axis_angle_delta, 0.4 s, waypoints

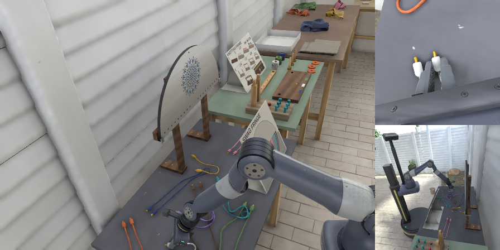R 699 -108 16, 50 5 -86, 8 -100 0, 13. Base. Camera 483 539 1040, 12 -81 -57, -99 -7 -10

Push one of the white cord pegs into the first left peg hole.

position: -0.4 0.2 6.9; gripper: 0.0
